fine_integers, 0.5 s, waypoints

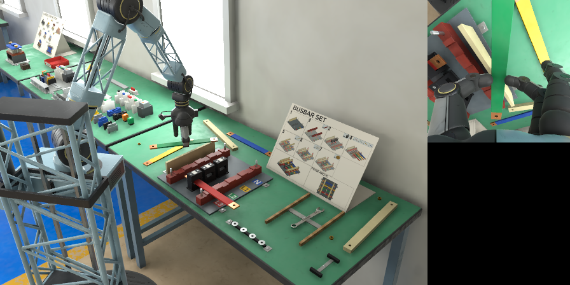R 482 -260 110, -1 0 -100, 92 40 0, 21, tips 0 -24 159, 30 95 176, 0 21 160, -30 96 176. Base. Camera -1123 -823 1066, 84 23 -49, 24 -97 -4
48155,-25986,11049,-17211,-26204,-10,2148,0,-2352,15875,3034,9536,17579,0,2126,16050,-3034,9575,17575,0,0,0

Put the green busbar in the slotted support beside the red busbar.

35909,-41235,11929,-23566,-20676,142,697,0,-810,14990,3034,9496,17597,0,-273,14680,-3034,9536,17594,-2,-1,-1
